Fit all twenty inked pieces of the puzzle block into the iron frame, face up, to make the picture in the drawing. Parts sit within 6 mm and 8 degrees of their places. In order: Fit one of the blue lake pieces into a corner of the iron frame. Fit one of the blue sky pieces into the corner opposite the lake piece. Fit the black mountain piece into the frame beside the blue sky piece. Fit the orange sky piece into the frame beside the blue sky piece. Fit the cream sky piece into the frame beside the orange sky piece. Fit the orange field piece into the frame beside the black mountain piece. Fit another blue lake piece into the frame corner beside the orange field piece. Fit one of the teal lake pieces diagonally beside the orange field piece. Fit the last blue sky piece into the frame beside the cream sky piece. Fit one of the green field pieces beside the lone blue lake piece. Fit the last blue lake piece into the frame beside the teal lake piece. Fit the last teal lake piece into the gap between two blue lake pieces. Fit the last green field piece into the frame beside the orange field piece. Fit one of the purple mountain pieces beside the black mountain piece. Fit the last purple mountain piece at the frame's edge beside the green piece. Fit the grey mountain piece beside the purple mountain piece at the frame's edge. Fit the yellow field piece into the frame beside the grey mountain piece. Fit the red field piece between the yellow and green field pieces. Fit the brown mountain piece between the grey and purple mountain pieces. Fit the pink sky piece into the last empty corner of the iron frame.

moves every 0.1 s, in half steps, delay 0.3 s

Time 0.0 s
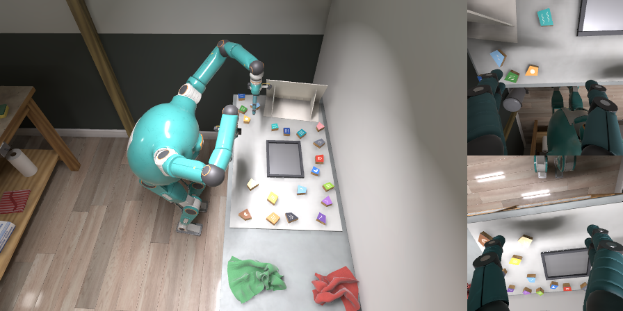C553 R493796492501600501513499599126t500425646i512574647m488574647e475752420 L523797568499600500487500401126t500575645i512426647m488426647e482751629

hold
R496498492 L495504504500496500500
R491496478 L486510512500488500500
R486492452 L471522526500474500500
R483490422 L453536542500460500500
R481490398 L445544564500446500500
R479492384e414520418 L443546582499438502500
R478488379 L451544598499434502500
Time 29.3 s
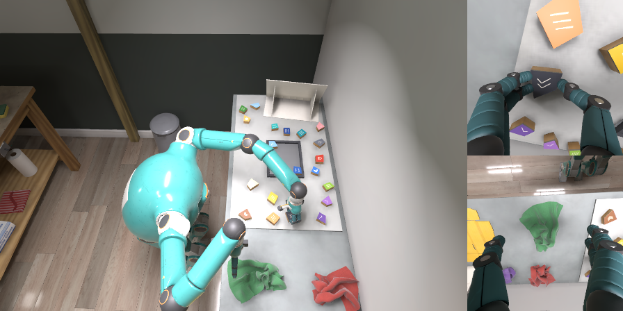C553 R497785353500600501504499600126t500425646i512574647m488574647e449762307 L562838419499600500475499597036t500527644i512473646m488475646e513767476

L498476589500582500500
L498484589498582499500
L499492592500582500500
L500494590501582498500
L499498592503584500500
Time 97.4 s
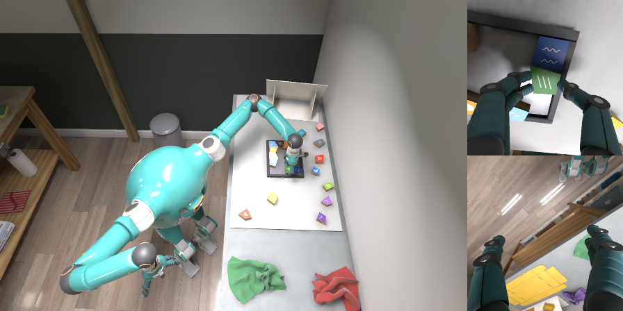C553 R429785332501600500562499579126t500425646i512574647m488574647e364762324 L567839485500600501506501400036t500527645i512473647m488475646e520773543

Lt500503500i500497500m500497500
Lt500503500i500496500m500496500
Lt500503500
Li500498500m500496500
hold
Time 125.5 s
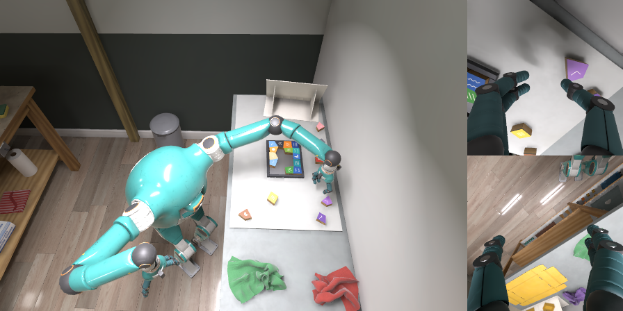C553 R429785332500600500562499578126t500425646i512574647m488574647e364762324 L604831448498600501546501411050t500534645i512467647m488467646e547770491

L507506488
hold
hold
hold
hold
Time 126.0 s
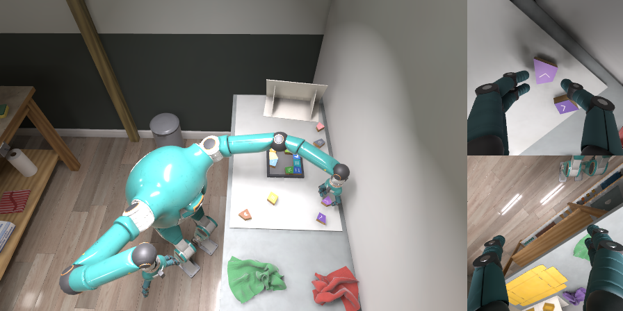C553 R429785332501600500562499579126t500425646i512574647m488574647e364762324 L609835438499600500552501415050t500534645i512467647m488467646e548774479

L500512500500498500500
L500524500
L502530501
L500528500t500496500i500504500m500504500
L500520500t500488500i500512500m500512500
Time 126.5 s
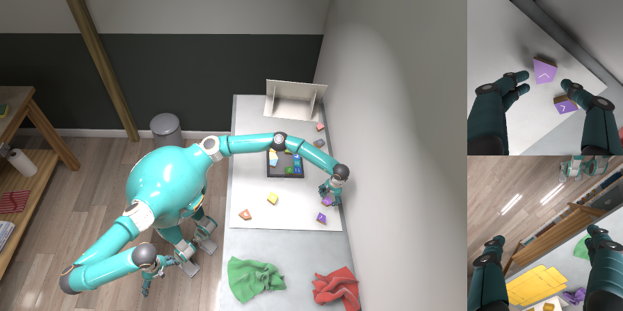C553 R429785332501600500562499579126t500425646i512574647m488574647e364762324 L609836438499600501553501415050t500534645i512467647m488467646e548775480

L500514500
Lt500495499i500504499m500504499
Lt500490497i500508498m500506498
Lt500483493i500514495m500511496
Lt500482494i500515496m500512497
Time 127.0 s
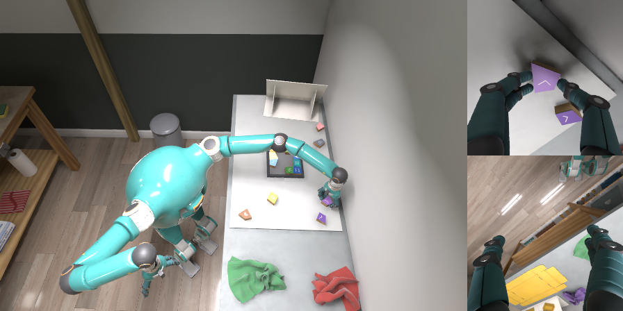C553 R429785332501600500562499579126t500425646i512574647m488574647e364762324 L609842438499600500553501415034t500526646i512474647m488476647e548777480

Lt500482494i500517495m500514496
hold
hold
hold
hold
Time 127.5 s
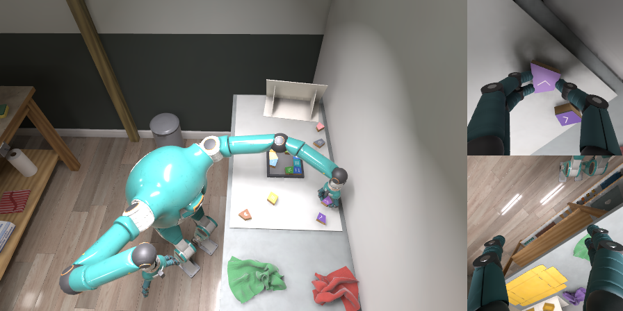C553 R429785332501600500562499579126t500425646i512574647m488574647e364762324 L609842438499600500553501415031t500524645i512475646m488477646e548777480

L500484500
L498468503498498499500
L488456519500484497500
L476450539501466498500
L464454561500444500500
L452464577500428500500e473460600
L448478586500422500500
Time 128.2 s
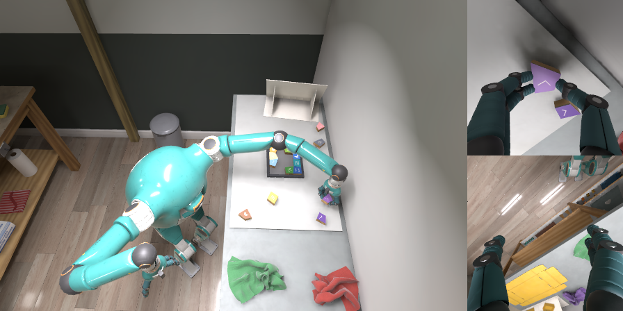C553 R429785332501600500562499579126t500425646i512574647m488574647e364762324 L606833442500600500564500423031t500524645i512475646m488477646e547771487

L446488589500420500500
L446494589499420502500
L443496590500418503500
L443498590500418503500
L443500590499420502500
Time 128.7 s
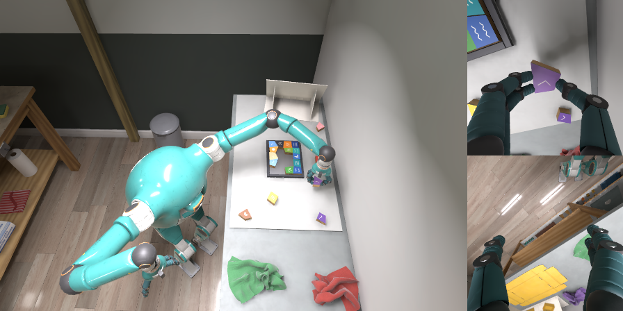C553 R429785332501600500562499579126t500425646i512574647m488574647e364762324 L593827465501600500599499484031t500524645i512475646m488477646e538765516

L444502591499420502500
L443502590500420503500
L443504590500420503500
L443506590500418500500e431544566
L444512588500420500500e427550560
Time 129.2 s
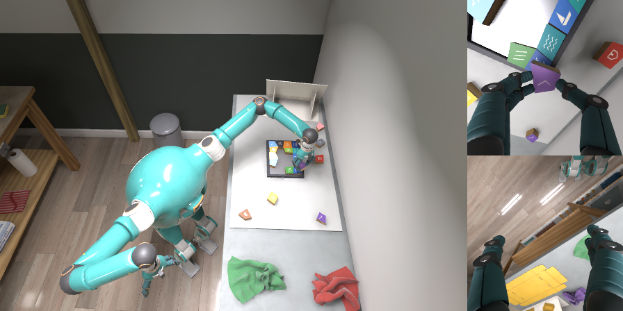C553 R429785332501600500562499579126t500425646i512574647m488574647e364762324 L579827488500600500587500550031t500524645i512475646m488477646e523772541

L447516580499426502500
L454520571500434503500
L464520555502446501500e445506526
L476516535500464500500e461494516
L487510520500480500500e480498507
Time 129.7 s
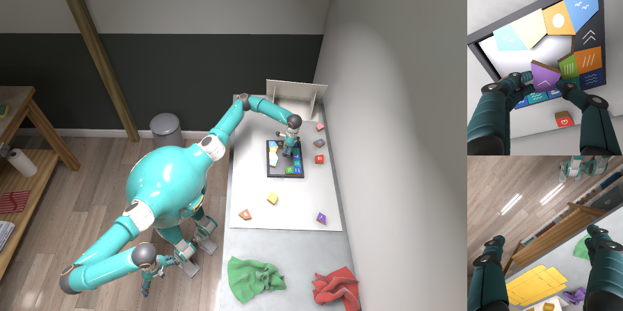C553 R429785332501600500562499579126t500425646i512574647m488574647e364762324 L563831513499600500526501597031t500524645i512475646m488477646e504783556

L494504511500490503500
hold
L500500500500500500500
hold
hold
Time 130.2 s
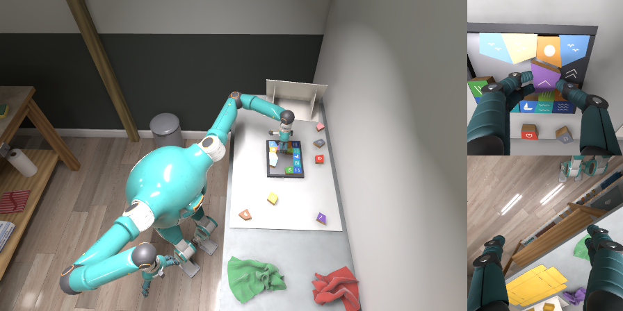C553 R429785332501600500562499578126t500425646i512574647m488574647e364762324 L560833519499600500507500600031t500524645i512475646m488477646e498783559

L500504500
L500508500
L500510500
L501512498502500501500
L500516493517500500500
